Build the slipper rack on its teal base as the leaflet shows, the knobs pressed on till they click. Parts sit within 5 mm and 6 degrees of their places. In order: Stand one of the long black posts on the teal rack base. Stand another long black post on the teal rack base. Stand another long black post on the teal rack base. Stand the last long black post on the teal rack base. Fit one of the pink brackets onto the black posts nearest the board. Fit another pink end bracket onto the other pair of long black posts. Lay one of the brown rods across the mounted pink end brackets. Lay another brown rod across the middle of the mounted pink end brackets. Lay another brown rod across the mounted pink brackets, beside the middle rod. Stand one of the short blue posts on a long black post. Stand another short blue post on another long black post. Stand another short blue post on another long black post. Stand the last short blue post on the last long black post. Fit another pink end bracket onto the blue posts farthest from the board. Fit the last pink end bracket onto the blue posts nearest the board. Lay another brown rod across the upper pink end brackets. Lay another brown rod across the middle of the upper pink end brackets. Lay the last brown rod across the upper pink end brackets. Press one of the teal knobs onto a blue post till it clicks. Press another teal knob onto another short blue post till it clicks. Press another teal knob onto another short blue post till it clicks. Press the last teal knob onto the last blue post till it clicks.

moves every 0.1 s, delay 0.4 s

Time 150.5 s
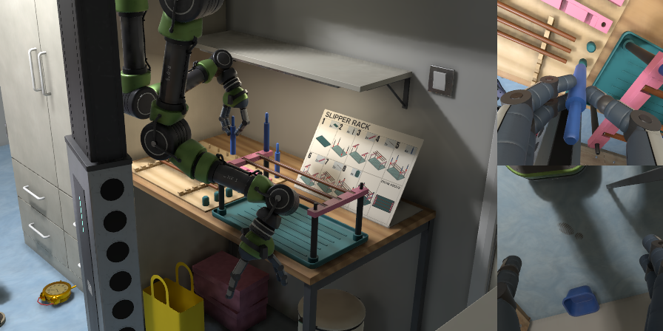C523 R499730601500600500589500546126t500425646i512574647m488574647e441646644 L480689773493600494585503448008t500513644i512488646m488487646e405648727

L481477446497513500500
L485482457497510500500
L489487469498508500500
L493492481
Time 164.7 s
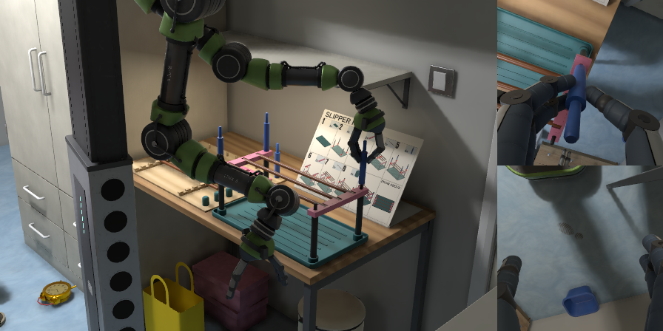C523 R500730601500600500589500546126t500425646i512574647m488574647e441646644 L578682692496600504584506446008t500512645i512487646m488488646e482616718

hold
hold
Lt500490496i500510496m500509496
L499499501t500496499i500503499m500503499
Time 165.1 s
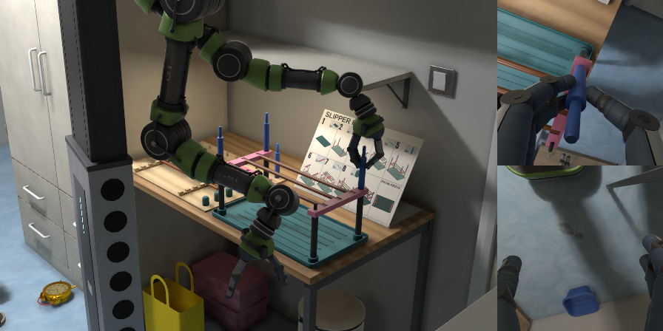C523 R500730601500600500589500546126t500425646i512574647m488574647e441646644 L578685692496600503584505446008t500512645i512487646m488488646e482615718

Lt500501500i500499500m500499500
Lt500502500i500498500m500498500
Lt500503500i500497500m500497500
Lt500504500i500496500m500496500
Lt500509500i500492500m500492500
Lt500507500i500494500
Lm500496500
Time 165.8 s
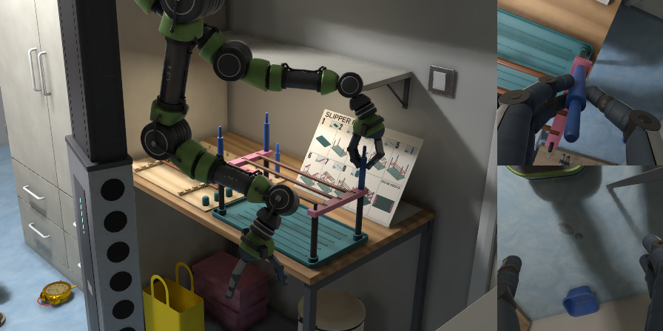C523 R499730601500600500589500546126t500425646i512574647m488574647e441646644 L579685692496600503584505446013t500515645i512484647m488485647e482615718

L498495500t500499500i500501500m500501500
L499485500
L500473500t500503500i500498500m500497500
L500460500
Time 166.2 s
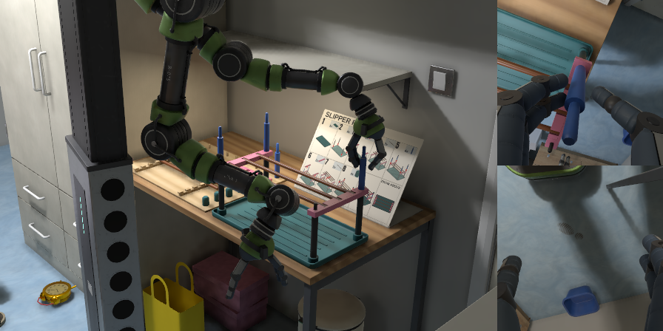C523 R500730601500600500589500546126t500425646i512574647m488574647e441646644 L579685692496600503584505446027t500523645i512478647m488478647e482615718

L500454500t500506500i500495500m500494500
L500457501i500496500
L499468505500499499500t500503500i500497500m500497500
L499485513501498499500
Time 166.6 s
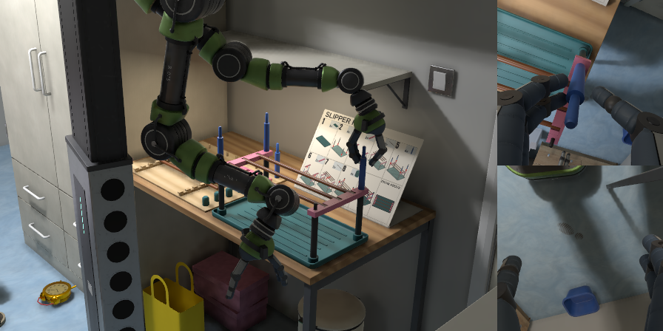C523 R500730601500600500589500546126t500425646i512574647m488574647e441646644 L579678692496600503584505446029t500524645i512477647m488477647e482616718

L498500523501497498500
L495515536502495497500
L491524548503493496500
L485529557503492495500
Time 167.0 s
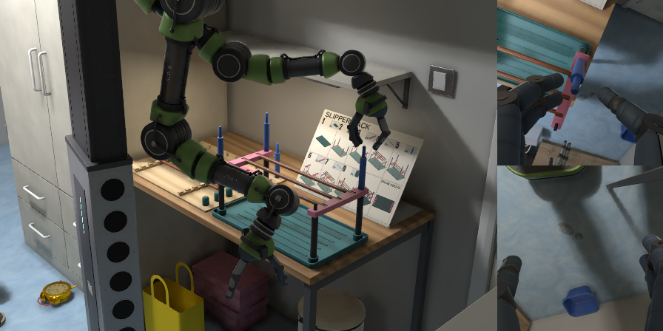C523 R499730601500600500589500546126t500425646i512574647m488574647e441646644 L579668693497600504584505446037t500528645i512474647m488473647e481616718

L478531562503491495500
L472530564503491495500
L467528564503491495500
L462525563503492495500
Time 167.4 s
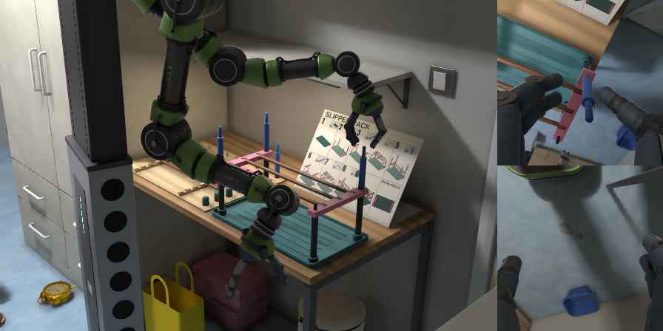C523 R500730601500600500589500546126t500425646i512574647m488574647e441646644 L578674706500600506588503452038t500528645i512473647m488473647e476622723

L459523563503492495500
L458521562502492495500
L457520562502492496500
L458519563502493496500
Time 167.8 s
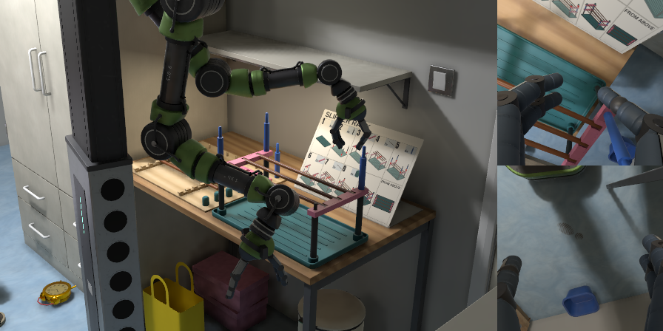C523 R499730601500600500589500546126t500425646i512574647m488574647e441646644 L569683726505599509592499460038t500528645i512473647m488473647e464633731

L458519563501493496500
L458518564501492496500
L459517564501492496500
L460516565501492496500
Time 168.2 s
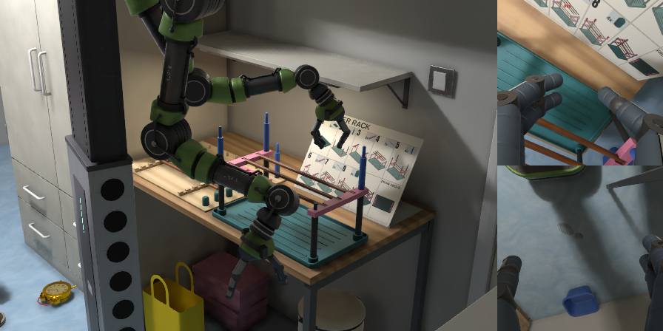C523 R499730601500600500589500546126t500425646i512574647m488574647e441646644 L556689745509599511595495468038t500528645i512473647m488473647e449641736

L460516565501492496500
L461516565501492496500
L462516565501492496500
L463516566501492496500
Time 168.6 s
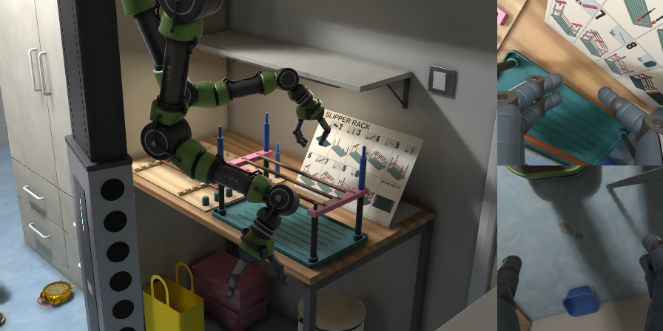C523 R499730601500600500589500546126t500425646i512574647m488574647e441646644 L544695765512598513597491476038t500528645i512473647m488473647e437645739

L464517565500492496500
L466516561500492496500
L470515554500493497500
L476512543500495498500
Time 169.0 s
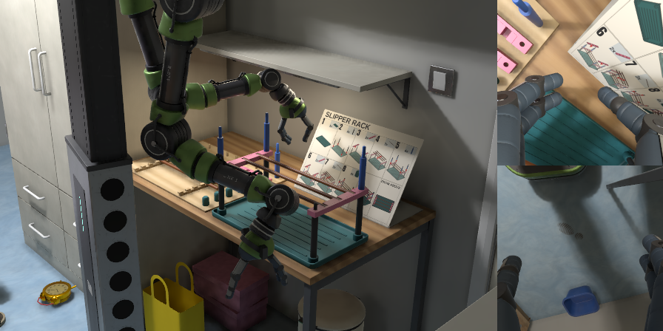C523 R499730601500600500589500546126t500425646i512574647m488574647e441646644 L532700785515598515598487484038t500528645i512473647m488473647e429647741

L483508531501496498500
L490504518
hold
hold
